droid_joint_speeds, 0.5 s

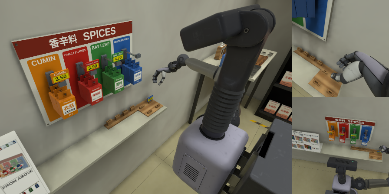R joints 117 83 67 88 -62 -55 5, 516 -344 990, -1 48 -88, 100 3 1, 27, tips 13 20 105, 17 59 105, 4 59 105, -11 59 102. Torso joints 730. Base. Camera -29 380 1522, 53 -61 -58, -73 -68 4

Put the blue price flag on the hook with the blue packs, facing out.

[-0.71, -0.48, 0.09, -0.84, 0.72, 0.19, -0.79, 0.67, 0.000, 0.000, 0.000, 0.000, 0.000, 0.000, 0.000, 0.000, 0.000, 0.000, 0.000, 0.000, -0.002, 0.000, 0.000, 0.000]
